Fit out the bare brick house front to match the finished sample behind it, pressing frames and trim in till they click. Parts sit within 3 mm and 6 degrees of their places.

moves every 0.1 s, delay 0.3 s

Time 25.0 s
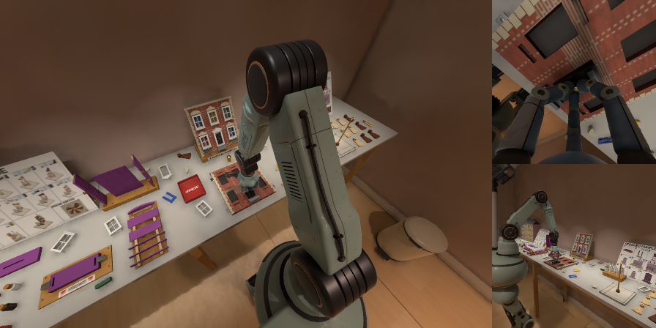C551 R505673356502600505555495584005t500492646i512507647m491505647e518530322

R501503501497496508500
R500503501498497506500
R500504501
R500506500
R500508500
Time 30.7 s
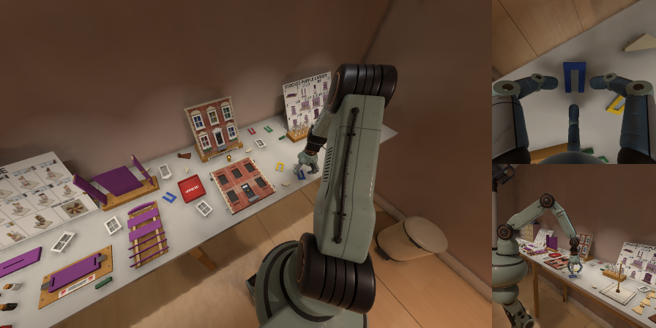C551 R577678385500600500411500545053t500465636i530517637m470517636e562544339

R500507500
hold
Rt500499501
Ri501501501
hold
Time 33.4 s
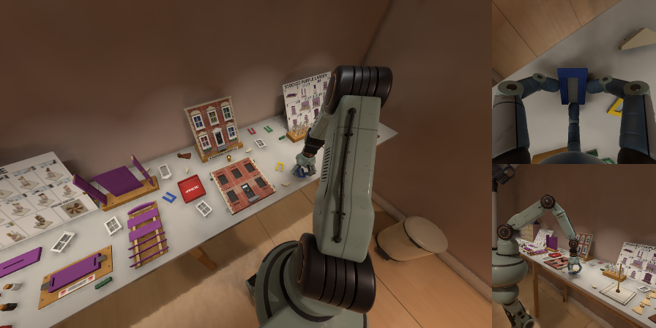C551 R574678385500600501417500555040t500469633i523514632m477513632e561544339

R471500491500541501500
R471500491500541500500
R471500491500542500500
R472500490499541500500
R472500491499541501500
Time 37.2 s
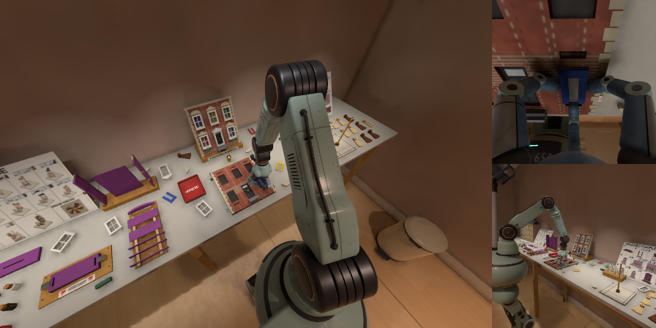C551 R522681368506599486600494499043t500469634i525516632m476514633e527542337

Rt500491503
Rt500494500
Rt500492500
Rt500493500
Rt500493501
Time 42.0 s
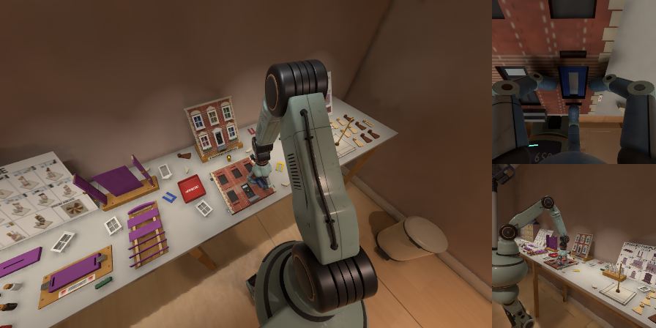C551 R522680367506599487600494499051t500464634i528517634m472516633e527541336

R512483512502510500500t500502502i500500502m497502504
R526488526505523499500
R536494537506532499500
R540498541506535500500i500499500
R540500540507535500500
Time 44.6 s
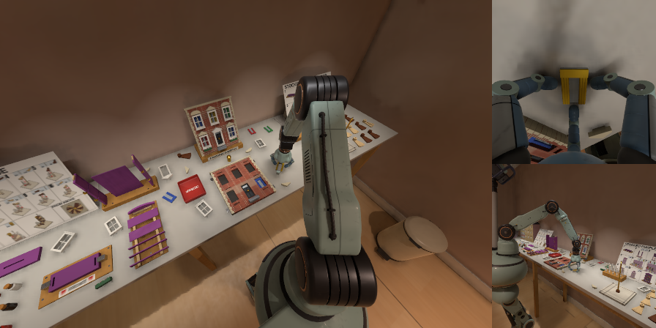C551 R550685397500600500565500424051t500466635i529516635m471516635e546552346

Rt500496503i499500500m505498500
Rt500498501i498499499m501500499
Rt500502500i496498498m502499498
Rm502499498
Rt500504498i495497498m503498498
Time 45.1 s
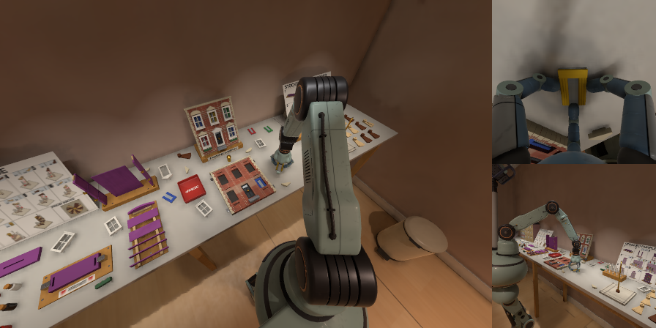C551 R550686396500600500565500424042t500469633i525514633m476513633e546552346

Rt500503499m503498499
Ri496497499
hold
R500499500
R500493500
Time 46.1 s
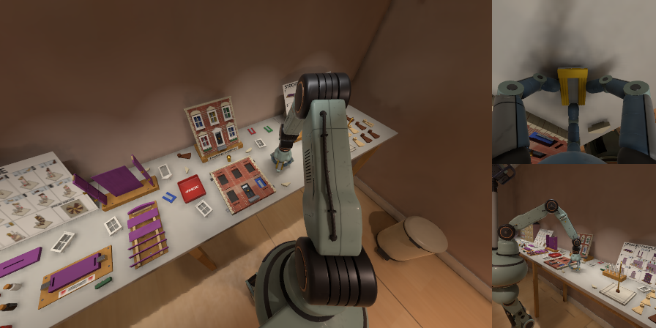C551 R549681396500600500567500425041t500469633i524514633m476513632e546550344

R441498486500476500500
R439500486499476500500
R440500486499476500500
R441501486499476500500
R444503487500478500500
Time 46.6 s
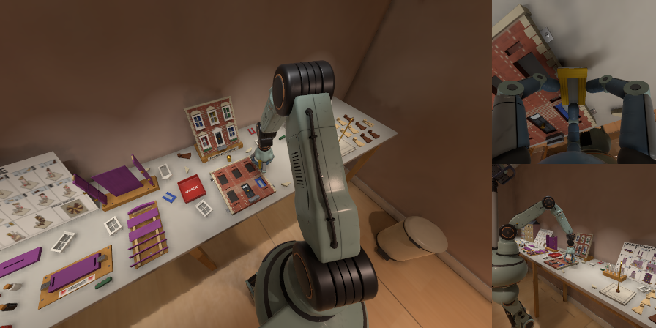C551 R521674389502600500590499456041t500469633i524513633m476513632e531542338

R452506489500481501500
R471511493499489501500
R490514497499496501500
R499510500
hold
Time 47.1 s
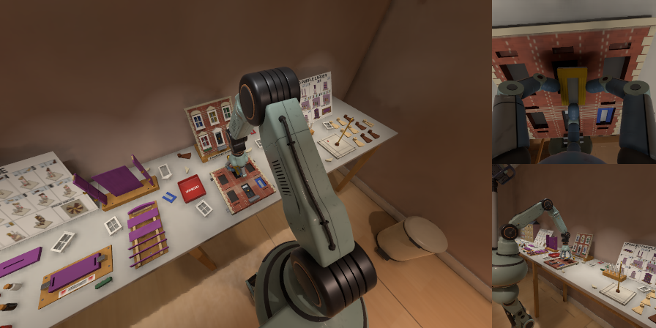C551 R492676383502600500600498495041t500469633i524513633m476513632e514544334

hold
hold
R500500500498500499500t500503498i498496498m502498499
R501500499496500498500
R501500499494500497500
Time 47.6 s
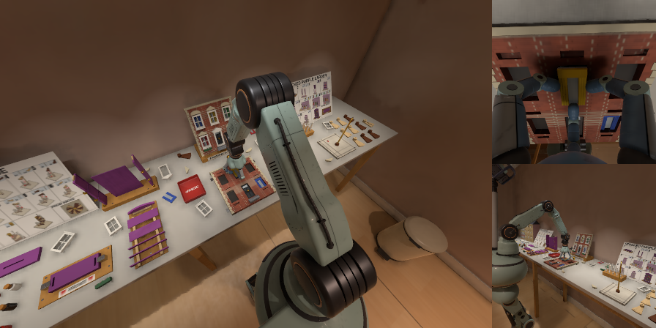C551 R491680382502600499600498497041t500469633i524513633m476513632e512547336

R501500499493500496500
R500502500495500497500
R499503501
R499503501
R500503500
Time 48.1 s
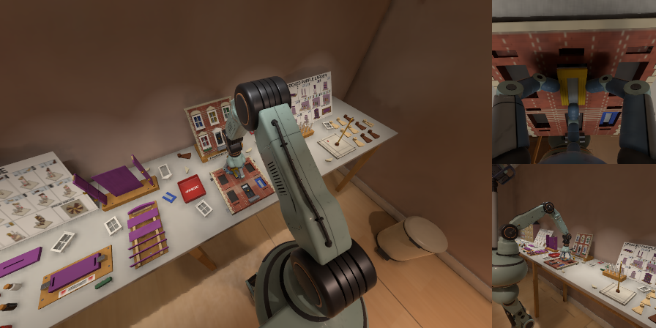C551 R491680382507599490600493497041t500469632i524513632m477512632e511550337

R500502500
hold
hold
hold
Rt500502499i498498499m501499500
Rt500500499i499500500m501500500
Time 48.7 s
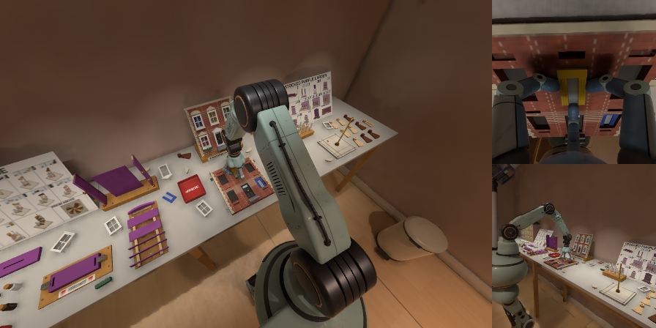C551 R491681382507599490600493497041t500469632i524513632m477512632e510552338

Rt500498503i502501500m498501500
Rt500496506i504502501m496502500
Rt500496506i504502501
R500501500m497502501
R500502500t500492505
Rt500494502
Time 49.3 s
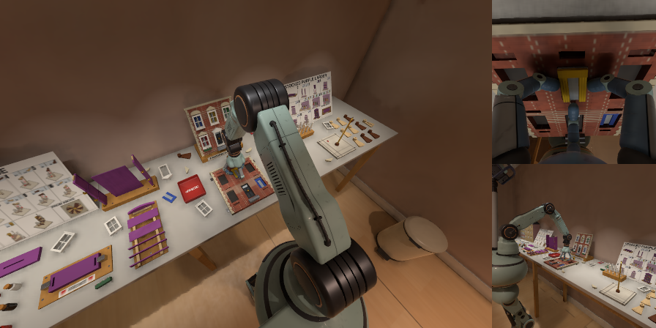C551 R491681382507599490600493497045t500469635i527515633m474514632e510552338

Rt500491503
Rt500495499
Rt500493500
Rt500495499
Rt500495500
hold
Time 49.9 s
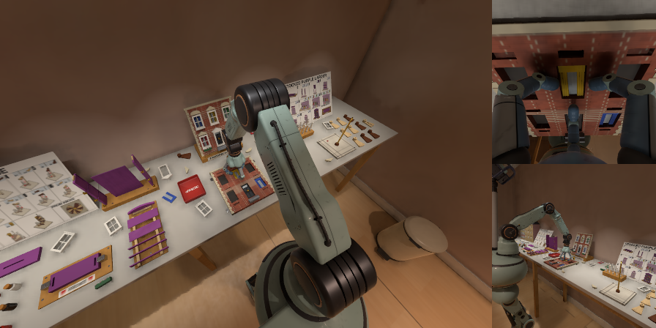C551 R491680382506599490600493497049t500467635i529516634m472515633e510551338

hold
hold
hold
Rt500499501
hold
hold
Rt500500501
hold
Rt500500501
Rt500500501
Rt500501501
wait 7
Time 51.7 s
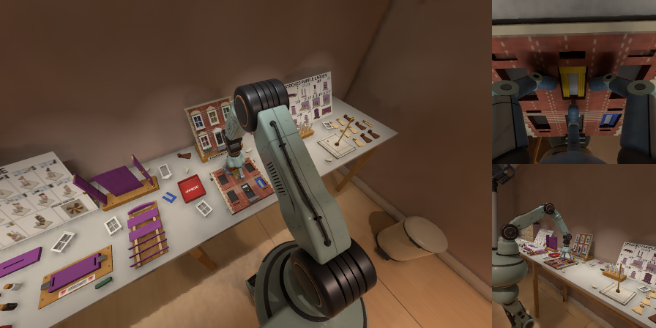C551 R491681382507599490600493497051t500464634i529516634m472515633e510552338

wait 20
R501499500
R501497500
R500494500501500500500t500501501i502501503m498501503
R500490499502500502500t500501501m497502503
R500486499504500503500t500501502i502501503
R501482499506500503500i500501501
R500482500506500504500t500500501i500501500m499501501
R500487500504500503500
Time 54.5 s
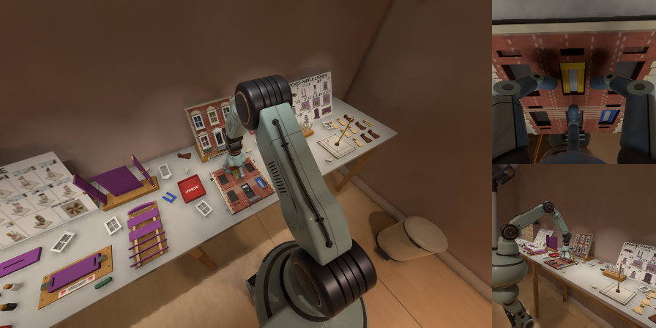C551 R491677382505600492600495497053t500465635i530517636m470516636e511549336

R500493500502500501500
hold
hold
hold
hold
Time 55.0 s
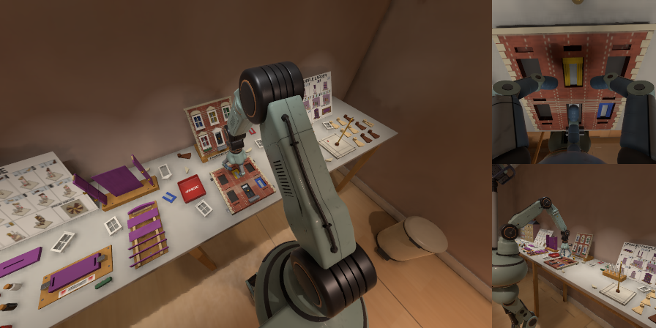C551 R491670382500600500600500497054t500465636i531518637m469517637e514541331

B502496500
B505491500
B507487500
B509483500
B511479500
B513475500
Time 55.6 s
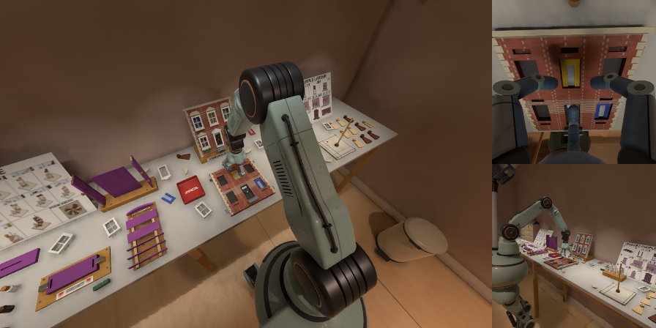C551 R491670382501600500600499497054t500465636i531518637m469517637e514541331

B515473500
B517470500
B518467500
B519465500
B519464500
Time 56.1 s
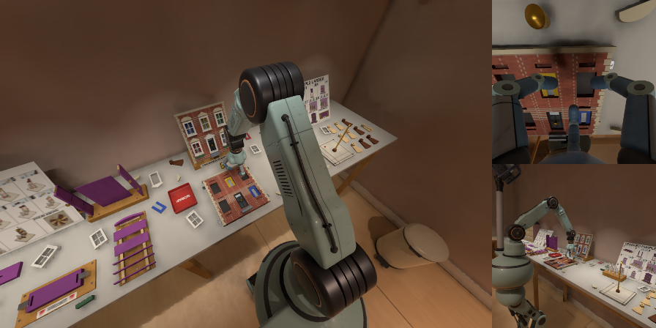C551 R491670382500600500600500497054t500465636i531518637m469517637e513541330

B520463500
B520463500
B520463500
B519464500
B519465500
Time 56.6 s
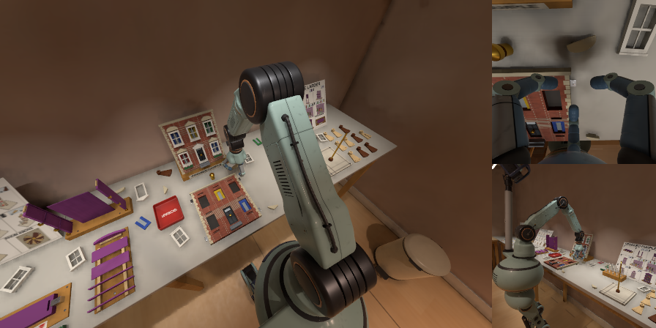C551 R491670382500600500600500497054t500465636i531518637m469517637e513541330

B518467500
B516470500
B515472500
B514475500
B511479499
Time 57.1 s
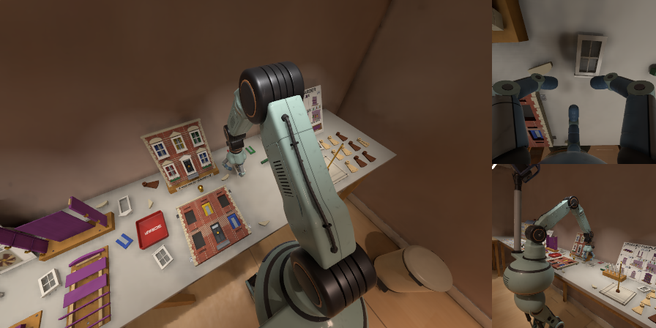C551 R491670382500600500600500497054t500465636i531518637m469517637e513541329

B509482499
B507486500
B505491501
B503495500
hold
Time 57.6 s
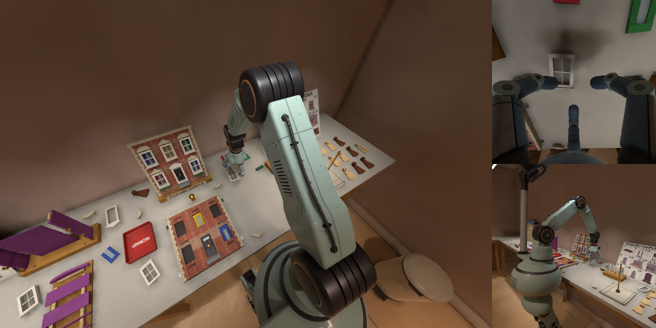C551 R491670382500600500600500497054t500465636i531518637m469517637e513541331

hold
hold
hold
hold
R501497506500495500500
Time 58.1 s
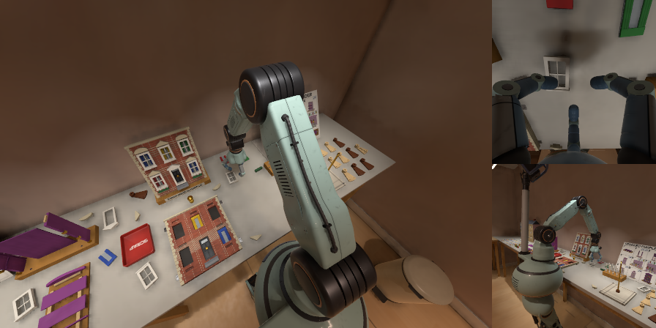C551 R491670382501600500600499497054t500465636i531518637m469517637e514541332

R503495514500487500500
R506499528500475500500
R509504540500464500500
R510507546500459500500
R510507548500457500500
R510507547500458500500
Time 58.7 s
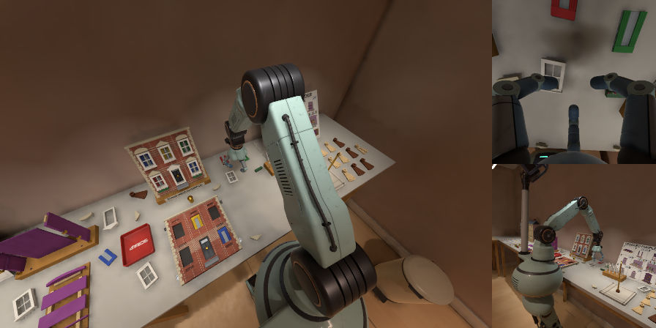C551 R492669389500600500598500518054t500465636i531518637m469517637e515543334

R509507544501460501500
R507509531501472501500
R504511516501485500500
R501507506501494500500
R500502502501498500500
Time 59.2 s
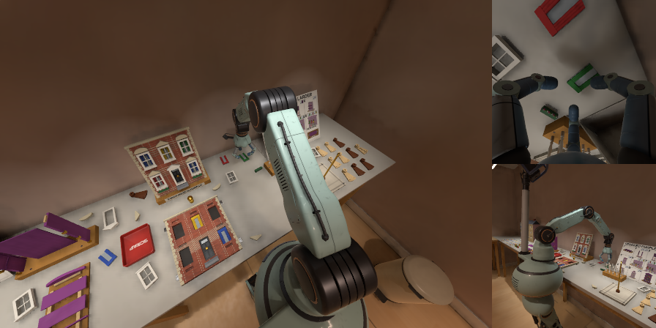C551 R498673416500600499553501585054t500465636i531518637m469517637e519563347

hold
hold
R499507499
R499515498
R499520498
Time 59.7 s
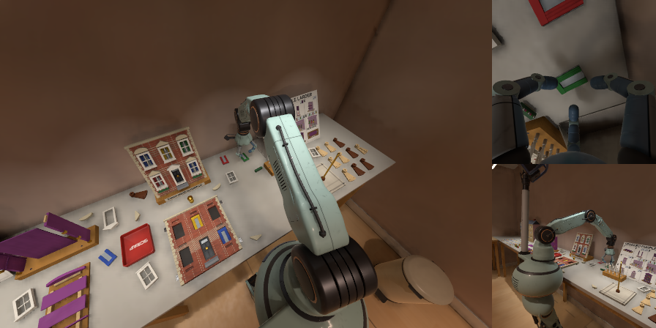C551 R499676418500600500545500589054t500465636i531518637m469517637e519566349

R499521499
R499516500
R500510500
hold
hold
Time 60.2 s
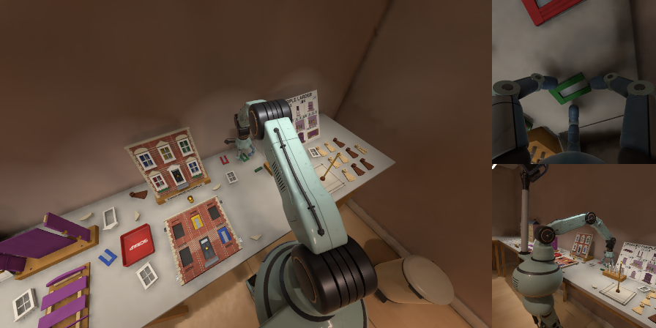C551 R498684418500600500545500589054t500465636i531518637m469517637e519570350

Rt500502499i495497497m505498497
Rt500505497
hold
Ri497498499m503498499
Ri495497499m505497499
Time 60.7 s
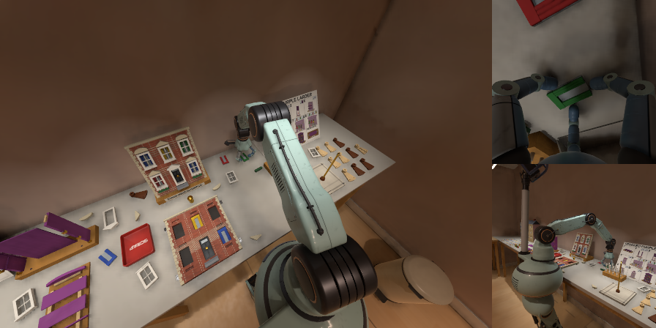C551 R498685418500600500545500589051t500466635i528516635m471517635e518572351

Rt500498502m501500500
Rt500498501i499500499m501499499
Rt500501500i497499498m503498498
Rt500502500i497498498m505497498
Rt500503499m505497498
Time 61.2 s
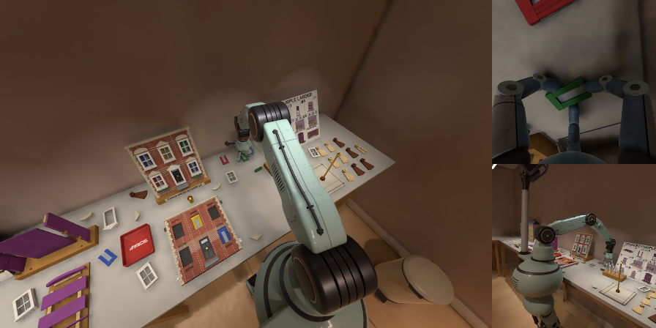C551 R498686418500600500545500589042t500469633i523513633m475515633e518572351

R500501500
hold
Rt500502499m503497499
R500499500
R500493500
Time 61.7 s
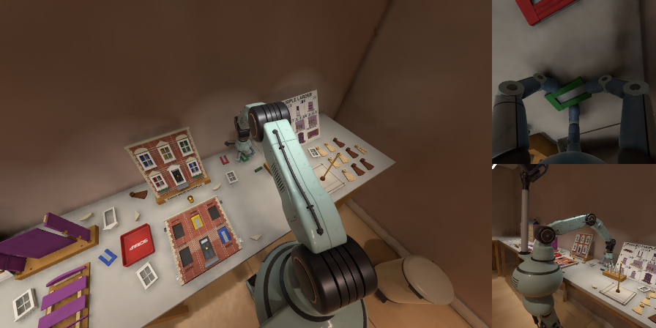C551 R498686418500600500545500589040t500470633i523513632m476514632e518572351

R499484498500497500500
R496475488500488500500
R491472476500477500500
R487480466500467499500
R485491459499461499500
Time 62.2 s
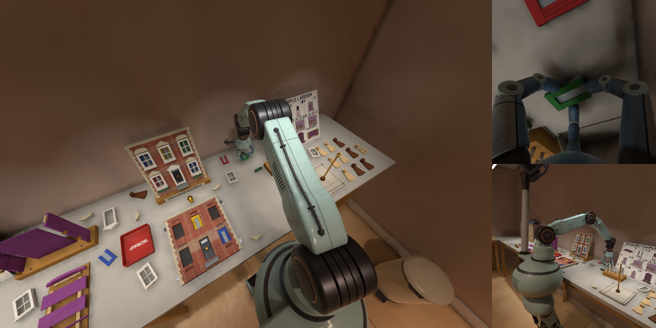C551 R498681417500600500541500591041t500469633i523513632m476514632e519569350

R485498457499459500500
R485500457499458500500
R485500457499458500500
R484500457499458500500
R484500458499459500500t500503499m503496498
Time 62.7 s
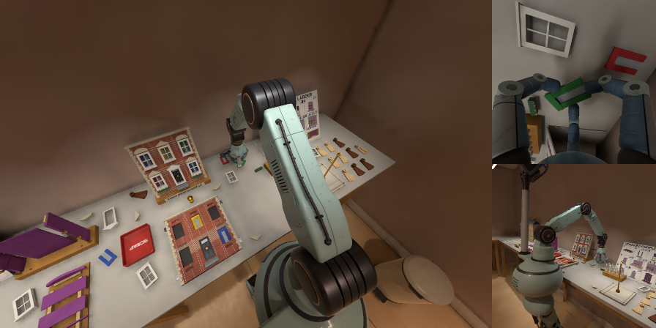C551 R490674396500600500475500597041t500469633i523513632m476514632e515552340

R484500457499459500500
R484500456499458500500
R485500458499459500500
R485500457499458500500
R484500457499458500500
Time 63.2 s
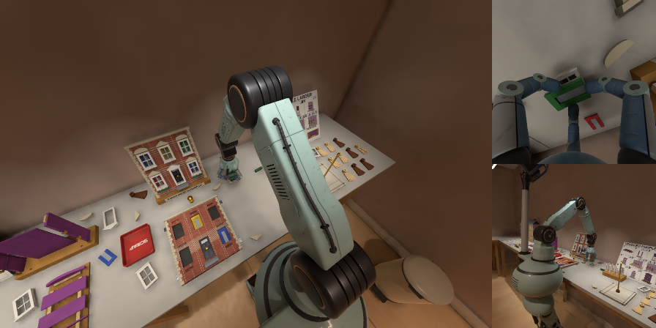C551 R482674372500600500413500549040t500469633i523513632m476513632e508542330

R484500457499458500500i498498499
R485500458499459500500
R484500457499459501500
R485501458499460501500
R485503459499460501500
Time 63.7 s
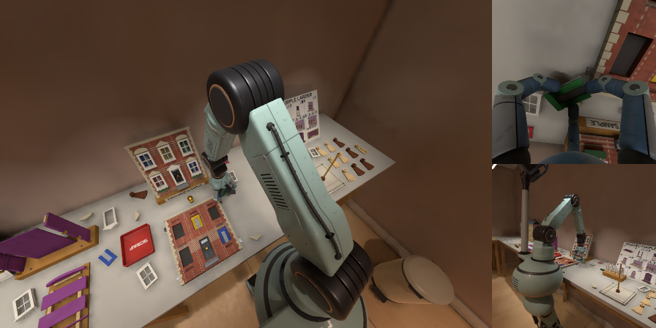C551 R473674349501600499404501471040t500469633i523513632m476513632e502536319

R487506464499465501500
R492511477499478500500
R497514492499492500500
R500510499
hold
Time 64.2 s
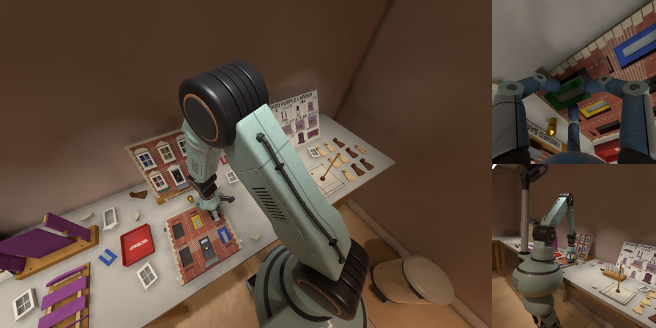C551 R465676328501600498447499415040t500469633i523512632m476513632e494534309

hold
R501500500498500499500
R501499501496500498500i499498500
R501499501493500497500
R502499500491499496500
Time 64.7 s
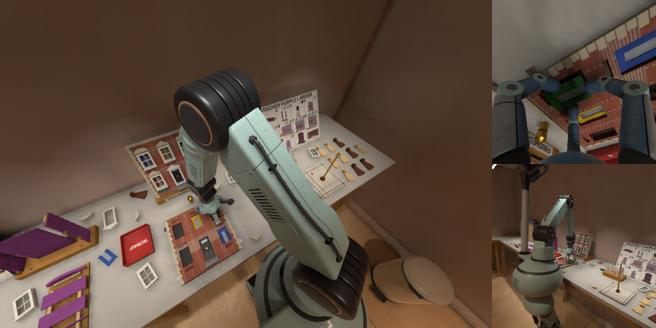C551 R465680326501600497450498414040t500469633i523512632m476513632e492536310

R501499499491499497500
R500500500493499498500
R500502500
R500503500
R500503501
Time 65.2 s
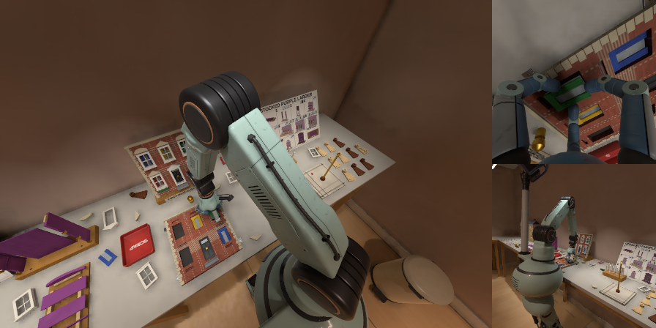C551 R466679326506598484450489414040t500469633i523512633m476513632e492539313

hold
R500501501
hold
hold
hold
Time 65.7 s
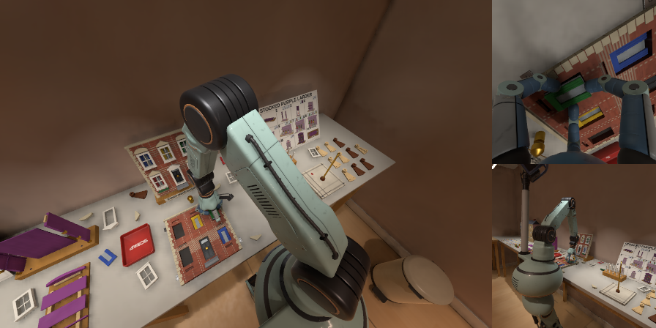C551 R466680326507598482451488414040t500469633i524512633m476513632e491540314

R499498500500500499500
R499496500500501498500
R500497500500501497500
R501499499500501497500
R500501500500501498500
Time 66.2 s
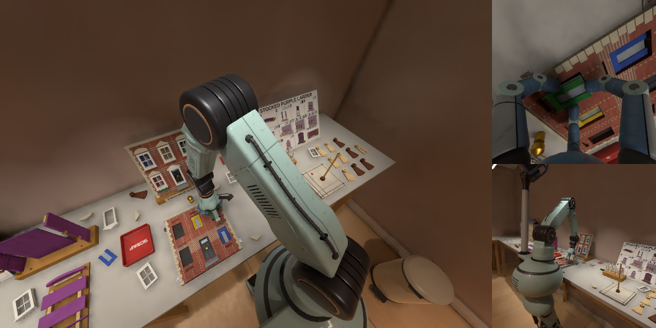C551 R466680326508598482450488414040t500469633i524512633m476513632e491540314

R500503500500500499500
R500503501
R499502501
Rt500504498i497498498m502497499
hold
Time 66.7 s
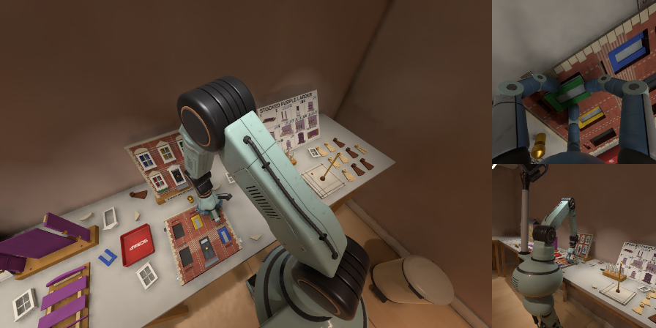C551 R466680326511598482449490415040t500469633i524512633m476513632e490541314

hold
Rt500501499i499499499m501498499
Rt500500501i500500501m501500500
Rt500498503i502501500m498501500
Rt500496506i504502500m496502501
Rt500496506i504503500m495502502
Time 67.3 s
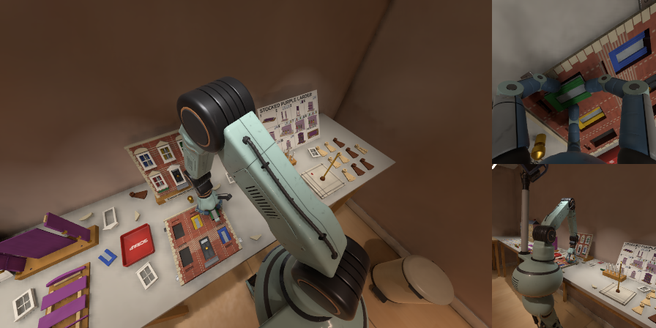C551 R466680326511598482449490415041t500469632i524512633m476514632e490541314

Rt500495505i503502500
Rt500495503
Rt500492503
Rt500494501
Rt500494500
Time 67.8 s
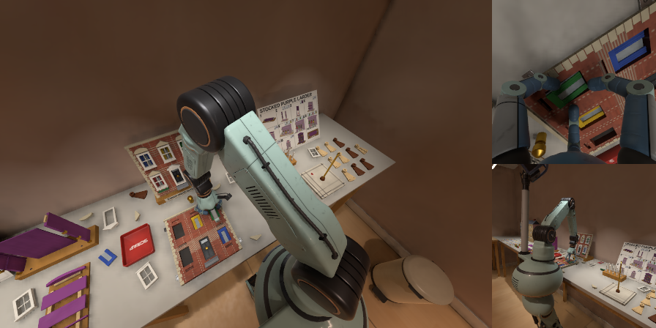C551 R466680327511598483449491415048t500469636i528514633m472516634e490541314

Rt500495499
Rt500494500
Rt500495500
Rt500497500
hold
hold
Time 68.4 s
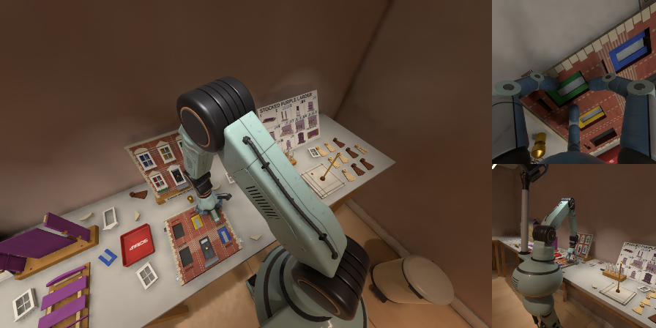C551 R466680326511598483449491415051t500465634i528515633m472517634e490541314

R501501500t500499500
Rm499499501
hold
Rt500500501
Rt500501500
hold
Rt500502500
Rt500503501
Rt500503502m499499501
Rt500502502
Rt500501502
Rt500501501
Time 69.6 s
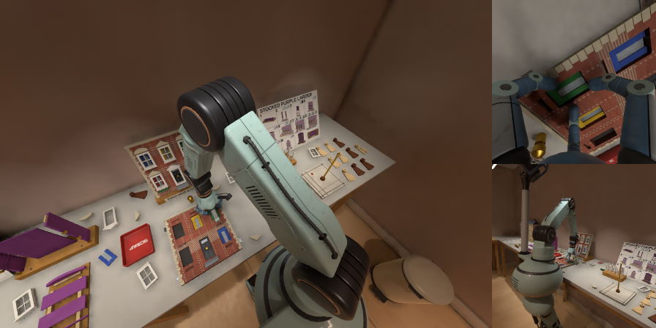C551 R466680327511598482449490415051t500465634i528515633m472516634e490541314

hold
hold
hold
Rt500500499
Rt500501498
Rt500501497
Rt500500501
Rt500499503m499501501
Rt500498503
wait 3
Rt500498500m499501501
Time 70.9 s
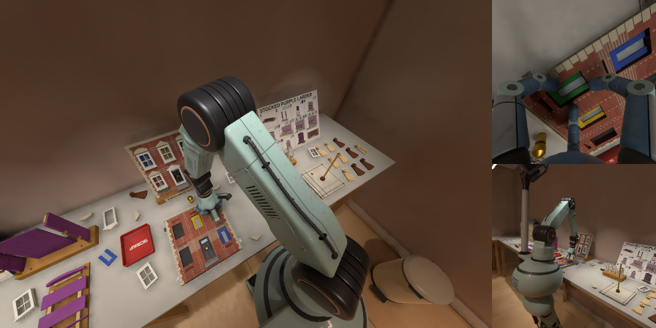C551 R466680327511598482449490415048t500468635i528515633m472515634e490541314

hold
Rt500498500
Rt500499499m499502501
Rt500500498
Rt500500499
Rt500500502m498502501
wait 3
Rt500500501
hold
R500500499
R500497499t500500499
R501492501
R502484506t500499500i503502503m499500501
R505484520501501501500t500498502m500500502
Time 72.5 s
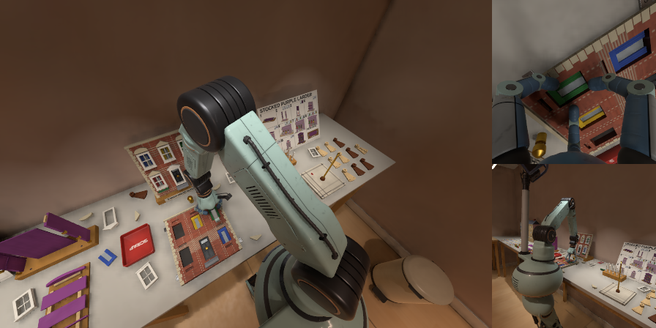C551 R466680326511598482449491415050t500467635i528515633m470517635e490541314

R511490540503501501500i502503503
R514496554503501501500m500500501
R515499559504501502500
R516500562505502502500t500499500
R516500562504502502500
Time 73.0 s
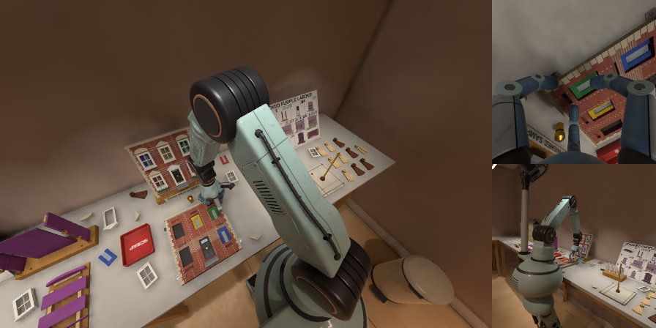C551 R469673339510598485448492415054t500466636i531517636m470517637e495538316

R514500562504501502500
R512500562505501502500
R508500563505502502500
R502501562505502502500
R493501559505501502500
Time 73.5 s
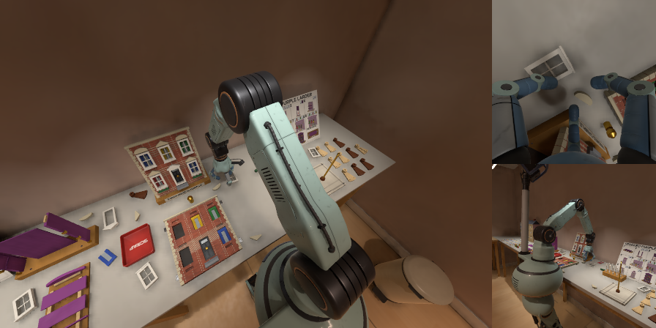C551 R477673373505599491446495416055t500465636i531518637m469517637e504544329

R483501554505501502500
R481503541504501502500
R486507525503501502500
R492508511
hold
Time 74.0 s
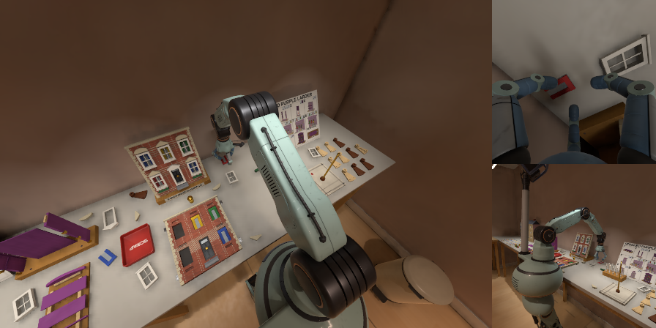C551 R474673405502600498444499417055t500465636i531518637m469517637e506560341

R499501500
hold
hold
R499507500
R498515499500499500500
R499521499
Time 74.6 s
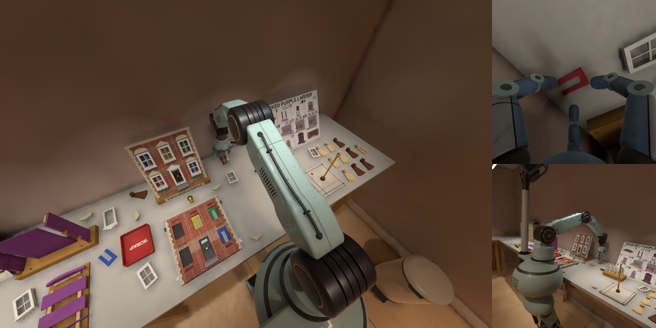C551 R471676410500600500443500418055t500465636i531518637m469517637e505568344

R499521500
R499517500
R500510500
hold
Rt500500501
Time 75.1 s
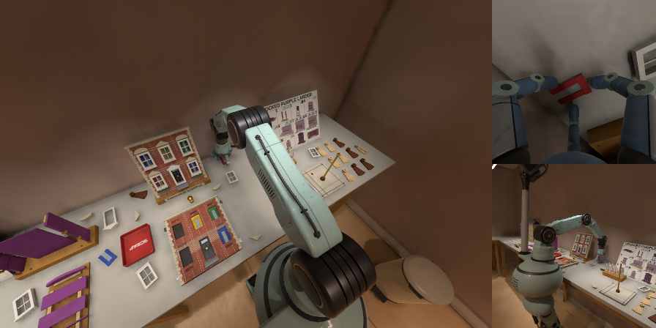C551 R471684409500600500444500417055t500465636i531518637m469517637e504573345

R500505500500500500500
hold
Rt500502499i495497497m504497497
Rt500505497
R500505499m504498497
Ri497498498m503499498
Ri495497500m505497500
